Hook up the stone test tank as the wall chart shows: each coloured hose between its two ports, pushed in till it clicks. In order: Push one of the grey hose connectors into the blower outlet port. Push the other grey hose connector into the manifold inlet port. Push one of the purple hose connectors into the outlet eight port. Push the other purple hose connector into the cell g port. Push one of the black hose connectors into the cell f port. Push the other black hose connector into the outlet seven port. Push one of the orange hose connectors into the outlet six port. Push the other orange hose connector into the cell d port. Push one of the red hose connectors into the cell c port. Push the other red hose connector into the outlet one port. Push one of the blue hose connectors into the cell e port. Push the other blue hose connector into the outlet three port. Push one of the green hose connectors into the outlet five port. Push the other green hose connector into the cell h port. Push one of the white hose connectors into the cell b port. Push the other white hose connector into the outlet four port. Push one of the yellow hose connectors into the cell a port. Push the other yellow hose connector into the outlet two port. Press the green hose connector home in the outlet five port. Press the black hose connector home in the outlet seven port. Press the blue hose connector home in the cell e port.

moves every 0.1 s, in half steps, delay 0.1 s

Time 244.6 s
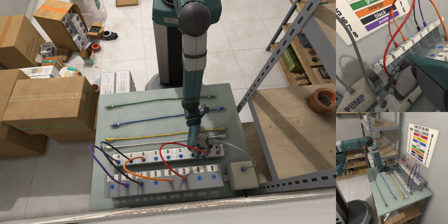C564 R535691292569529434431500427000t518535606i519551608m507545563e515594370

R498512509
R499514504
R501516504
R499520504
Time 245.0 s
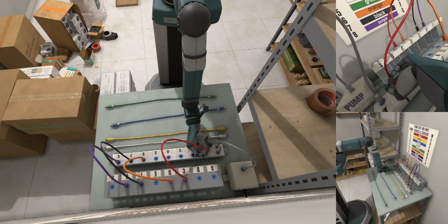C564 R535692293569529434431500427000t517535606i519551608m507545563e515595370

R499522504
R500524506
R499526504
R499522504
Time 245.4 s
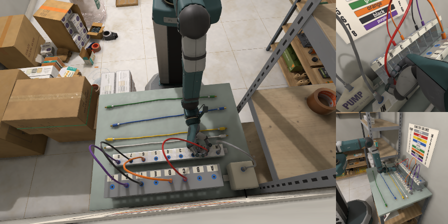C564 R535694293569529434431499427000t518535606i519551608m507545563e515597370

R499522504
hold
hold
hold
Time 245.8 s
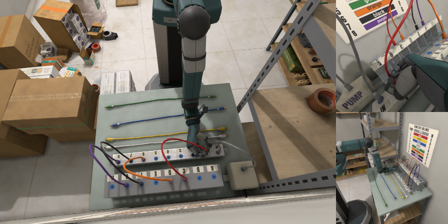C564 R535694293569529434431499427000t519535606i519551608m507545563e515597370

hold
R499514504t501512494i503488492
R499508504t500506497i501497496m500500503
R499504502t499499500i499508499m500497507
R501500502t499497500i499511499m500499506
R501498502t499496501i499511500
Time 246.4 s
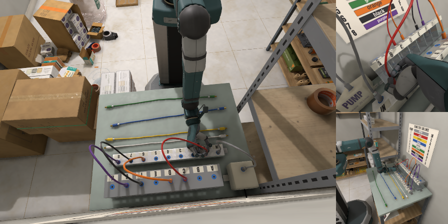C564 R535694293569529434431500427000t519535606i519554608m507544566e515596370

R502498501t499497501m500500502
R502498501i500502500m499500505
Rt499500500i500499500
Rt500501500
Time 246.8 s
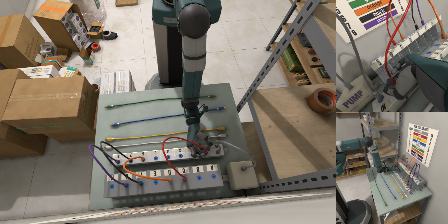C564 R535694293569529434431500427008t518531607i518564608m507543571e515596370

Rm500500501
R499500502t500498500i499501500
R489494514500502500500t500498500
R479486527i500501500
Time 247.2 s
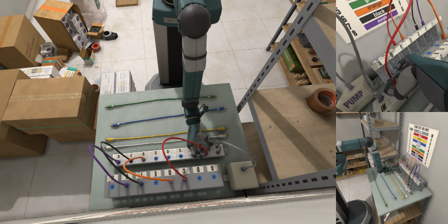C564 R535694294569529434431500427008t517530607i518564608m506543574e515596370

R481476541502502499500
R488468553504500501500
R493464560504500501500
R490464565505500503500
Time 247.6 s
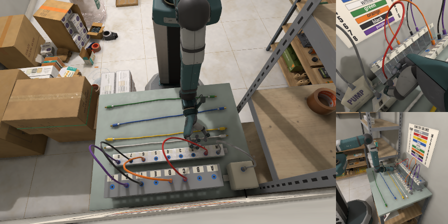C564 R532688304568531434430501428009t517530607i518564608m506543574e514588371

R475470566506500515500
R460476562508498529500
R440484557510498541500
R424490553510498547500
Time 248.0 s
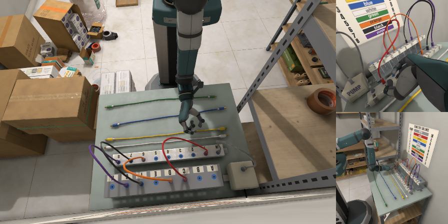C564 R525683317563544436431495428009t517530607i518564608m506543574e511577373

R413494544511502545500
R405496532512504540500
R408496521514502542500
R413494515517498545500
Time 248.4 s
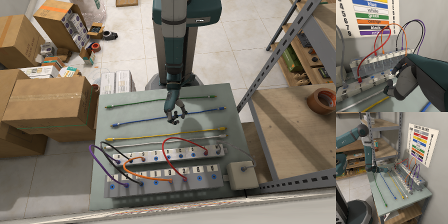C564 R505682326544567440434479428009t517530607i518564608m506543574e500568377

R414494511520494546500
R409494508523492550500
R403492503527490548500
R399492502528490546500
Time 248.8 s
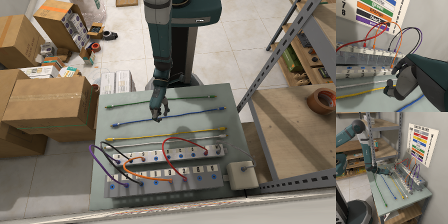C564 R486682329519587454447470421009t517530607i518564608m506543574e490559382

R397492503527488544500
R394494502528488540500
R392492500530486537500
R394492500532484537500
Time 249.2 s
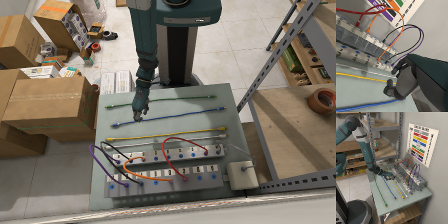C564 R463681330494596474463474411009t517530607i518564608m506543574e481553389

R402496501531478535500
R411500501530476533500
R425508501529476527500
R438520501523480522500
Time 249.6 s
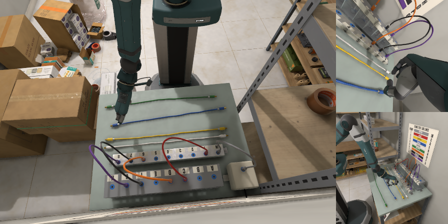C564 R443680331473596493483489402009t517530607i518564608m506543574e474551394

R448538501512490513500
R456556500506502505500
R471568502
R488568501
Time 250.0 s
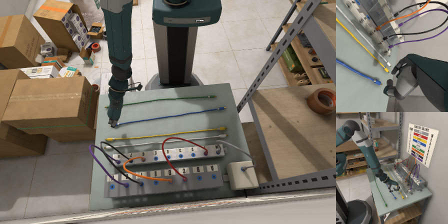C564 R432690331466594500489497401009t517530607i518564608m506543574e468558391

R496544501
hold
hold
hold
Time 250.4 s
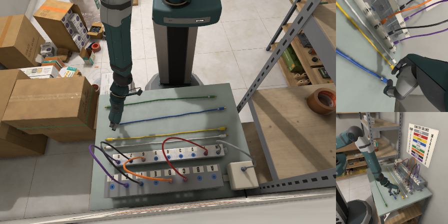C564 R432697331466594500489496401009t517530607i518564608m506543574e465565388

hold
R500518500
R501532502
R500534500498500501500
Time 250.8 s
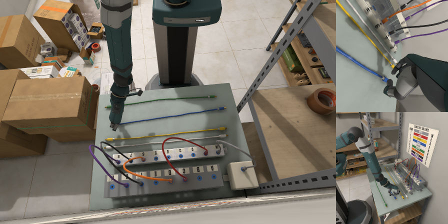C564 R432700331466594501489496401009t517530607i518564608m506543574e465566387

R502530499
R502528501
R500524500
R500516500
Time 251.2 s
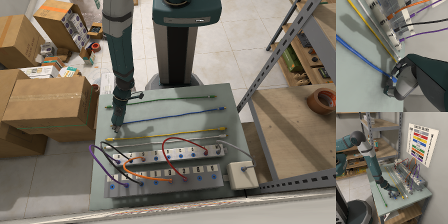C564 R432706331466594500489496401009t517530607i518564608m506543574e463572385

hold
hold
Rt501505500i500495500
hold
hold
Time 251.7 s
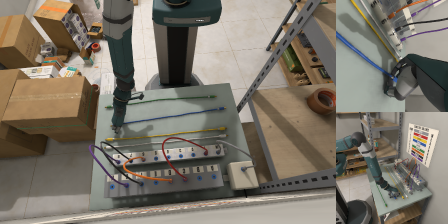C564 R432707331466594500489496401008t517530606i518563608m506543574e463574384

Ri501495500
hold
Rt500497501i500495501
Rt500502499i500496499m500500499
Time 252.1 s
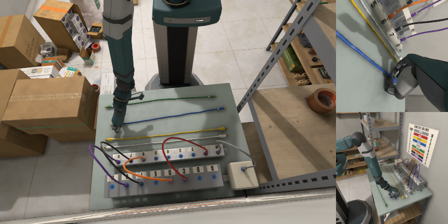C564 R432707331466594500489495401001t517535606i519558607m506543574e463574384

Rt501508496i501492496m500500497
Rt502513493i503489493
Rt501512494i502490494m500500497
Rm500500497
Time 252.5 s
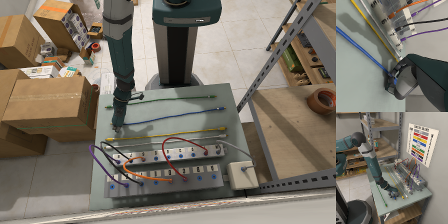C564 R432707331466594499489495401000t518537604i521554606m506543572e463574384

Ri496493497m500500497
Rm500500497
Ri496492496m500500497
Rt501511495i498491495m500500497
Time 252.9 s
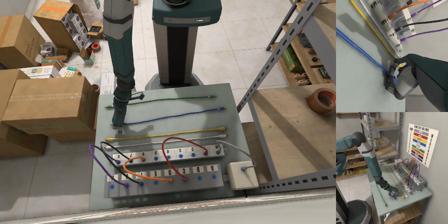C564 R432707331466594499489495401000t518538605i522554606m506543568e463574384

Ri500490495m500500497
hold
Ri500489494m500501498
R498488501
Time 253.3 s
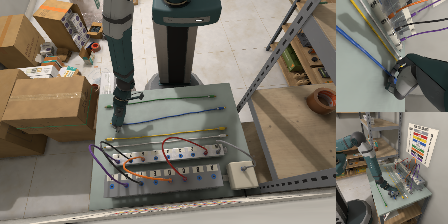C564 R432707331466594499489495401000t517538605i519554607m506543564e463574384

R498470501m500501499
R502454499499502498500t502509495i502491495m500501499
R508450500497504497500t502506498i501494498
R515446496486514489500t501505498i500495498
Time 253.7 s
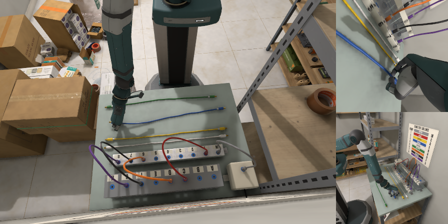C564 R432702331466594500488495401000t517537605i519554607m506545563e464569386

R524442491475528478500
R534440488466534470500i501494497
R542440488465534466500t502507497
R548444486465532464500t502508496i502492496
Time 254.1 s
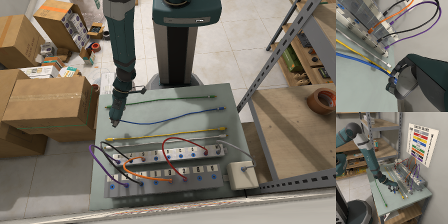C564 R439688329481597486466480408000t517537606i519554608m506545563e469558390

R554452484465530464500t502510495i502491495
R561460482464526463500t502511494i501490494
R565466481464524461500t502512493i500489493
R570472477463520459500t501513493i498489493
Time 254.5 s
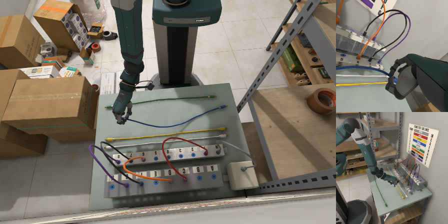C564 R450679325499594465444471422000t518537606i523553608m506545563e474554391

R574476476464518456500
R576478476466516454500
R574476474465514452500
R573478472467512451500
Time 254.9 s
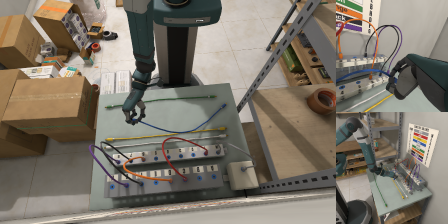C564 R467671318523575438423475441000t517537606i520554608m506545563e482555387

R571478471469508451500t503513493
R566480462470508448500t502511494i501490494
R557482454472508448500t502507497i501493497
R543486442478504459500t502506497i500494497
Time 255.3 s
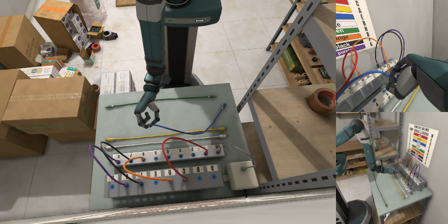C564 R480666312539551423414490450000t517537606i520554608m506545563e487558383

R530488431484500475500
R517492424491498490500
R506496421495498497500t502509496i500492496
R497498420t502510495i501491495
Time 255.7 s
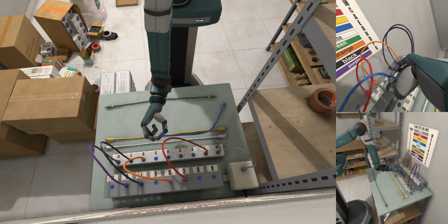C564 R488663295547531418413502451000t516537606i520554608m506545563e492565378

R491498419498500501500t503511494i502490494
R489498420496500501500t503513493i502489492
R490502422t503514492i502487491
R491510426499500502500
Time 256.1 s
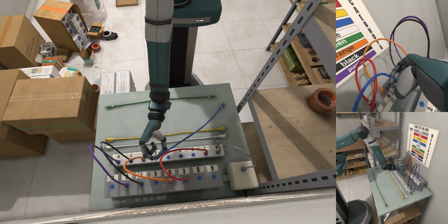C564 R487663278548529417414501450000t516537606i520554608m506545563e492573375

R495518433
R495522441501500502500
R496524451
R495518470500500500500
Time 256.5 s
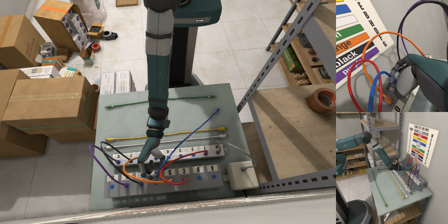C564 R487666265549529418414500449000t516538606i520554608m506545563e492581372

R497508488
Rt503511494i501489493
R496500501t502507497i500493496
Rt502506497i500494496
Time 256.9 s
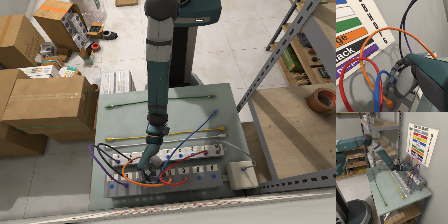C564 R487668261549529418414500449000t516538606i520554608m506545563e492585371

hold
hold
hold
hold
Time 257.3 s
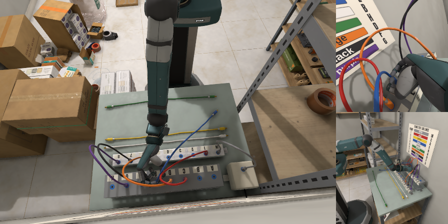C564 R486668261549529418414500449000t516537606i519554609m506545563e492585371

R498508507
R496516514
R495512512
R497504505
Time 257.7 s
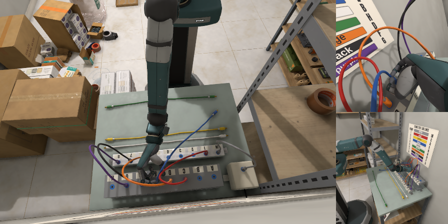C564 R486670262549529417414500449000t516537606i519554608m506545563e491586371

R501500502500500500500
hold
R500500500
hold
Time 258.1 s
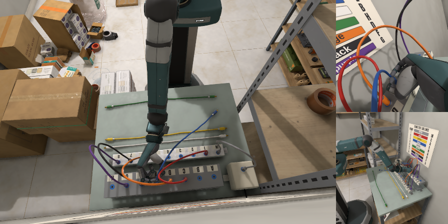C564 R486671263548529417414500449000t516537606i519554608m506545563e491586371

hold
R500506500
R498512501
R498512501
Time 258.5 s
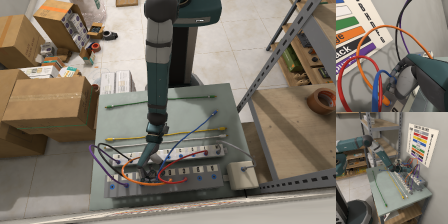C564 R486671263548529417414500449000t516537606i519554608m506545563e491586371

R498510499
Rt503507497i502493496
Rt503509496i502492495
Rt503510495i502490494
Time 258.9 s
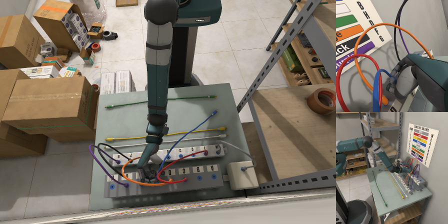C564 R485672263548529417414500450000t516537606i519554608m506545563e491588371

Rt503511495i501489494
Rt503513494i502488493
R500506500t504514493i503487492
hold
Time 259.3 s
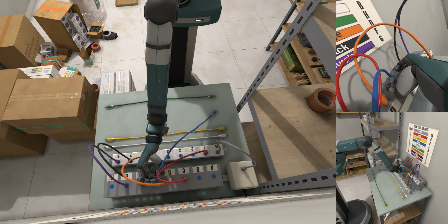C564 R485672263548529417414500450000t516537606i519554609m506545562e491588371

hold
R497506497513498509500
R496506495525496516500
R494506493530494518500
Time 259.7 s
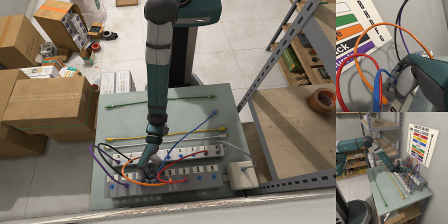C564 R485673262548535420414499449000t516537606i519554608m506545562e491585371

R492506494528494517500
R495508497518496511500
R496512501
R498516501
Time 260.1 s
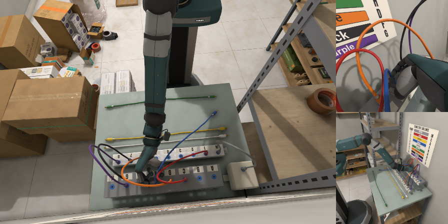C564 R484674262547551428416499445000t517537606i519554608m506545562e491582372

R497520503
R497524505
R499528504504500499500
R503530503
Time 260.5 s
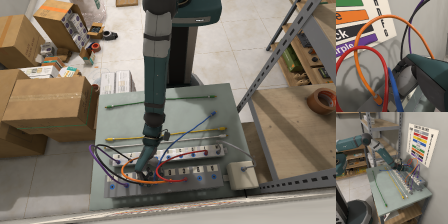C564 R484674262546551428416498445000t518537606i519554608m506545562e491583372

R503532503
hold
hold
hold
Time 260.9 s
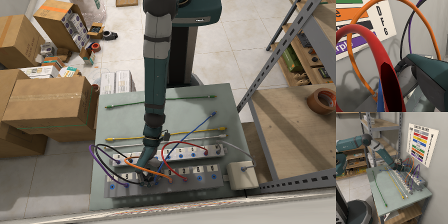C564 R484675262546551428416499445000t518537606i519554608m506545562e491584372

hold
hold
hold
hold
